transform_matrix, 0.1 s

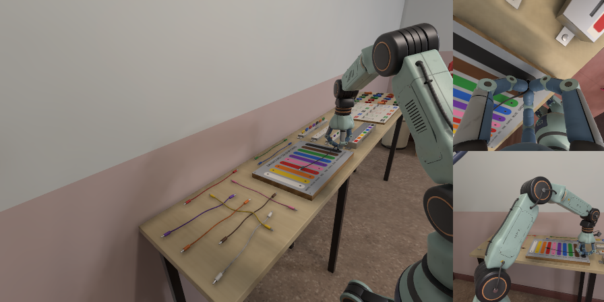R 364 -385 42, 0 1 -100, -100 -3 0, 5, tips 0 -10 133, 9 5 134, -9 5 134. Base. Camera 53 584 495, 66 -62 -42, -72 -69 -9
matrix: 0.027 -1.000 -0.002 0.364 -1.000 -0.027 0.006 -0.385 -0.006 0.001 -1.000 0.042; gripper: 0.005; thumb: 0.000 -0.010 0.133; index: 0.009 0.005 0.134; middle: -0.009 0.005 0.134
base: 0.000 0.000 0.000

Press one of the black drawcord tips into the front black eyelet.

matrix: 0.027 -1.000 -0.002 0.363 -1.000 -0.027 0.006 -0.383 -0.006 0.002 -1.000 0.038; gripper: 0.000; thumb: 0.000 0.003 0.123; index: -0.009 -0.005 0.118; middle: 0.009 -0.005 0.118
